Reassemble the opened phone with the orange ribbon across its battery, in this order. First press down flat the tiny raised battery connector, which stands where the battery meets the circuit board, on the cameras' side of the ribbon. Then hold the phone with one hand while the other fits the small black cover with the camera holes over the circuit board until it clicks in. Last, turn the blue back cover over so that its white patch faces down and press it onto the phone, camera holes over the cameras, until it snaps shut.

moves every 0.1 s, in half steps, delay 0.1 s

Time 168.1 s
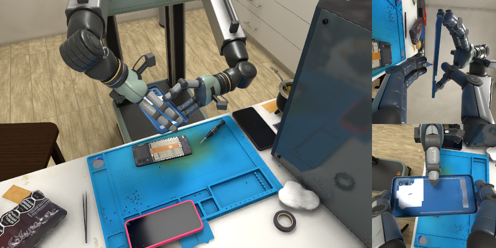C545 R484625390552581528553495415126t500409635i512584640m488589637e449575398 L488627392415499448501400500028t500523645i512478647m488478647e536619448

hold
hold
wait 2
Lt500495500i500505500m500505500
hold
Lt500495500i500505500m500505500
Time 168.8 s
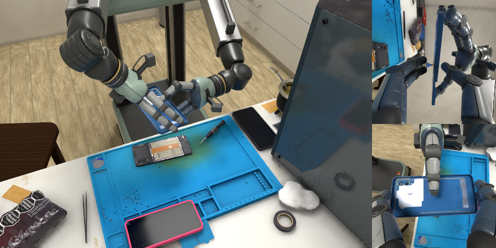C545 R484625390552581528553495415126t500409635i512584640m488589637e449575397 L486627391415499448501400500026t500522645i512479647m488479647e533619446

Lt500495500i500505500m500505500
Lt500495500i500505500m500505500
Lt500495500i500505500m500505500
Lt500495500i500505500m500505500
Lt500495500i500505500m500505500
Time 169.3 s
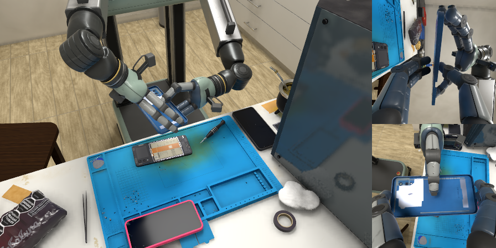C545 R484625390552581528553495415126t500409635i512584640m488589637e449575397 L486627391415499448501400500010t500514645i512486647m488487647e533619446

Lt500495500i500506500m500505500
Lt500495500i500506500m500505500
Lt500499500i500501500m500501500
Lt500494497i500504498m500505498
Lt500489494i500508495m500509495
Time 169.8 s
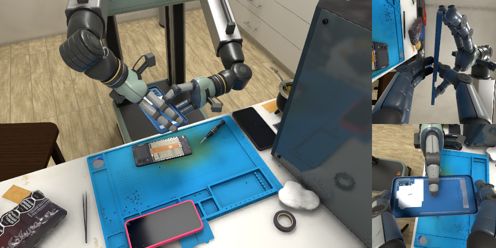C545 R484625390552581528553495415126t500409635i512584640m488589637e449575397 L486627391415499448501400500000t500508646i512492647m488492647e533619446

Lt500486492i500511494m500511494
Lt500487493
Li500510496m500510496
Rt500502501m500496502
Rt500501500m500499501
Rt500499499i500501499m500501499
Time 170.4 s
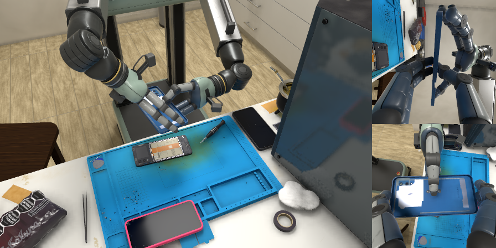C545 R484625390552581528553495415126t500409635i512584640m488588637e449575398 L485627391415499448501400500000t500506644i512493646m488493646e533619446

Rt500497497i500504497m500503497
Rt500495496i500506496m500506497
Rt500494495i500511493m500507496
Rt500497497
Rt500499499
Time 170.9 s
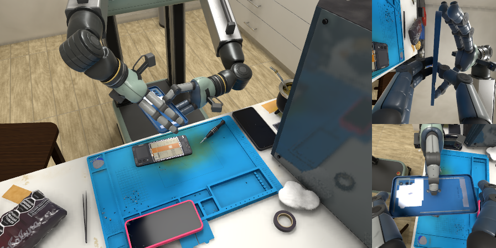C545 R484625390552581528553495415126t500404631i512590636m488595634e449575397 L486627391415499448501400500000t500506644i512493646m488493646e533619446

Ri500503498
hold
R499494502499500502500
R498470499493500512500
R496444498488500525500
R494422498482502534500
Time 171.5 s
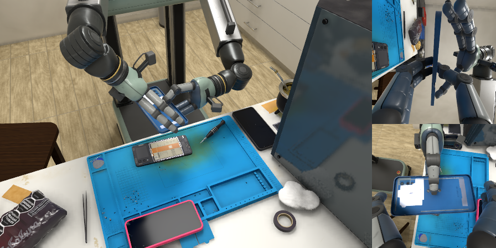C545 R484623389549583526553495415126t500403630i512596633m488596632e449573398 L486627391415499448501400500000t500506644i512493646m488493646e533619446

R494418498481502535500 L502498501493500497500
R496440500486502529500 L502498501465500479500
R497468501490500520500 L500498500434498460500
R499492502494500515500 L499498502411498444500
R500500500495500511500 L499498502400498437500
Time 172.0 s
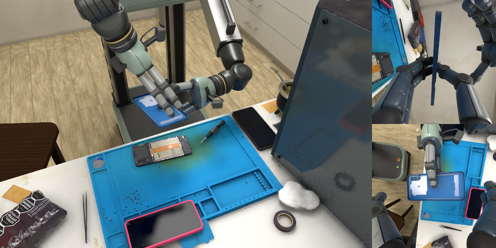C545 R482611389532593517553497415126t500403630i512596633m488596632e457557403 L486627391415499448488403522000t500506644i512493646m488493646e533619446

R502502501495500511500 L499498502398498437500
R504502502494500508500 L500498500397500436500
R503500503494500508500 L500498500397500436500
R501500503494500508500 L500498500397500436500
R501502503495500511500 L502496501396498438500
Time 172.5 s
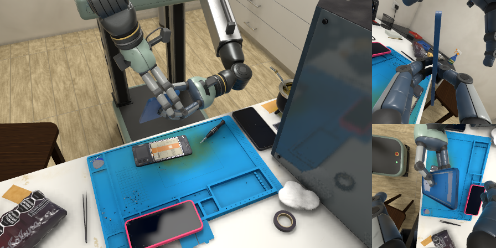C545 R482612389525596513553498415126t500403630i512596633m488596632e461556405 L486627391415499448453456577000t500506644i512493646m488493646e533619446

R501502503495500511500 L502496501394498437500
R501502503495500511500 L501498503395498435500
R502502501494500508500 L499498502397498436500
R502502501494502508500 L499498502397498436500
R501502503494502508500 L500498500397500436500
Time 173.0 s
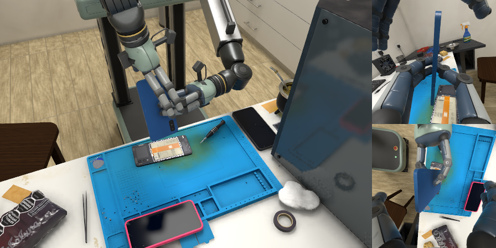C545 R482613389518598510553499415126t500403630i512596633m488596632e465556407 L486627391415499447452541578000t500506644i512493646m488493646e533619446

R501502503494502510500 L500498500397500436500
R503504503496500509500 L500498500397500436500
R502520501497500507500 L500498500395498435500
R502542501 L500498500400498439500
R499558502 L500498500428498455500t500488494m500511495
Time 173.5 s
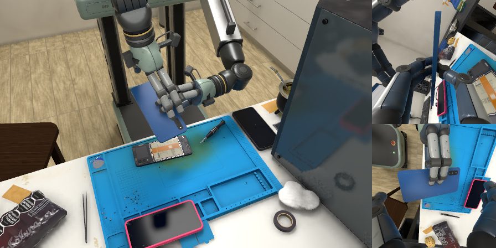C545 R483615389512599507552499415126t500403630i512596633m488596632e468556409 L486627391415499448485596523000t500506644i512493646m488493646e533619446

R499558502
R499542502
hold
hold
hold
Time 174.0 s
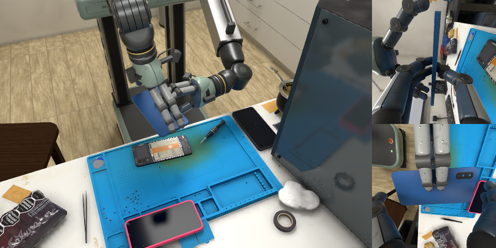C545 R482624389512599507552499415126t500403630i512596633m488596632e468565409 L486627391415499448500600499000t500507644i512493646m488494646e533619446

hold
R502504501502500494500
R503508499504498491500
R503514499505498489500
R503514499506498490500
R503514499
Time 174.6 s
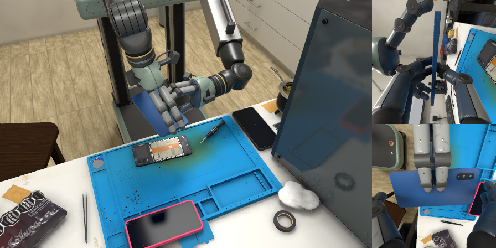C545 R483626389516598508553499415126t500403630i512596633m488596632e466566408 L486627391415499448499600499000t500507644i512493646m488494646e533619446

R502512501502500494500
R500510500
hold
hold
hold
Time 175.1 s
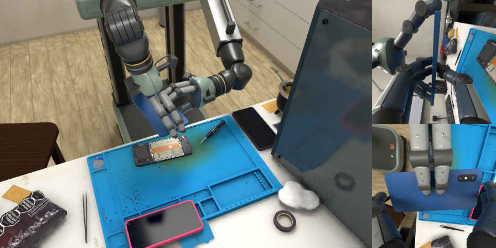C545 R483628389519598510553498415126t500403630i512596633m488596632e465569407 L486627391415499448499600499000t500507644i512493646m488494646e533619446

hold
Rt500509508i500495504m500495503
hold
Rt500504504i500495503m500495503
Rt500500499m500496503
Ri500504497m500500499
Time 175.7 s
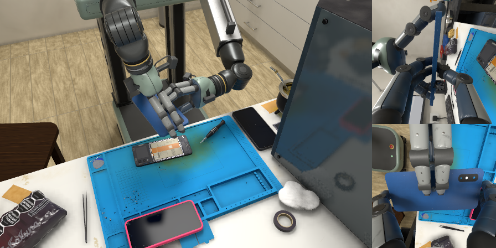C545 R483628389519598510553498415126t500409636i512592636m488592635e465569407 L486627391415499448499600499000t500507645i512494646m488494646e533619446

Rt500509505i500501499m500498500
Rt500509507m500499500
Rt500507506i500498501m500498502
Rt500505503m500497502
Rm500495503
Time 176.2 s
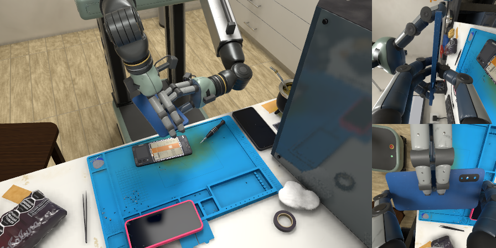C545 R483628389519598510553498415126t500411637i512593635m488592634e465569407 L486627391415499448499600499000t500507645i512494646m488493646e533619446

Rt500504502
hold
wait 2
Lt500494498i500505498m500506498
Lt500499500i500501500m500501500
Lt500502500i500498500m500498500
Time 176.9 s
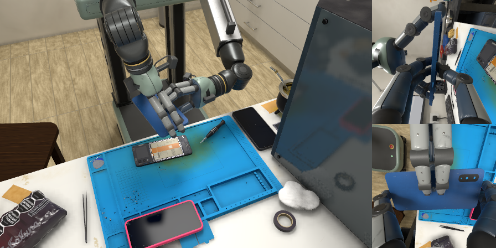C545 R483628389519598510553498415126t500410637i512592635m488591635e465569407 L486627391415499448499600499000t500507645i512494646m488493646e533619446

L499498502t500504500i500496500m500496500
Lt500511500i500489500m500489500
Lt500517500i500485500m500485500
Lt500513500m500488500
Lt500506500
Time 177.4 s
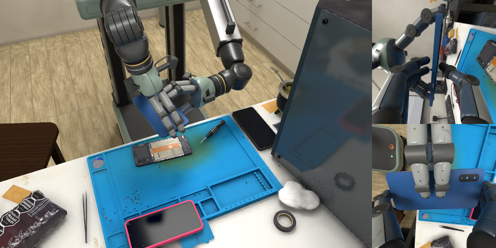C545 R483628389519598510553498415126t500411637i512592635m488592635e465569407 L486627391415499448499600499023t500521645i512482646m488481647e533619446

hold
hold
Ri500498501
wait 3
L510498508
L527498518
L542498528
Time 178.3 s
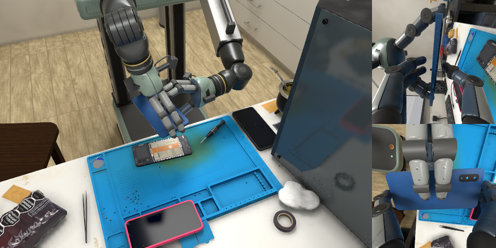C545 R483628389519598510553498415126t500411637i512592635m488592635e465569407 L486627391415499448499600499030t500524645i512477646m488477647e533619446

L552498532
L553498535
L553498535
R499502502501510503500 L552490537
R500510504502530505500 L546476541
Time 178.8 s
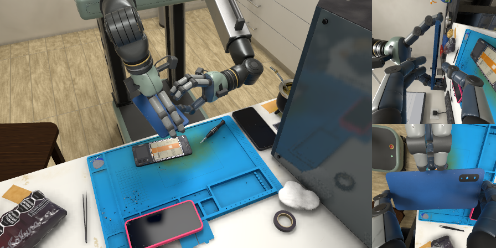C545 R483628389519598510553498415126t500411637i512592635m488592635e465569407 L496627397415499447499600499030t500524645i512477646m488477647e541619452

R500518506503548510500 L539460546
R499524508503558510500 L531446552
R497526507503560510500 L527436554
R498526506503560510500 L525432556
R498526506503562510500 L520444545
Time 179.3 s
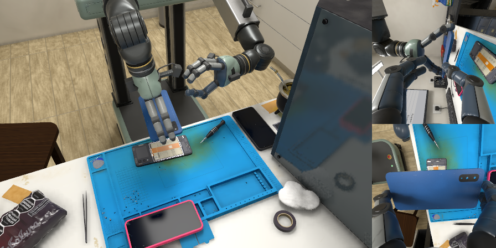C545 R483632390517598506525502403126t500411637i512592635m488592635e466572410 L504619406415499447500600499030t500524645i512477646m488477647e548612461

R500526506501562509500 L512464529
R499526508500562506500
R499526508500562506500
R497526507500562506500
R497526507500562506500
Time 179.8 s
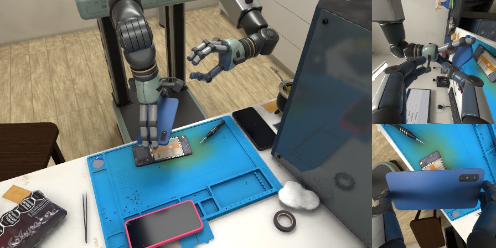C545 R482638391512599501480503402126t500411637i512592635m488592635e467577414 L506612412415499448500600499030t500524645i512477646m488477647e549606467

R497526507498562504500
R499526508497562503500 L500498500
R500526506497562503500
R500526506497562503500
R497526507496562500500
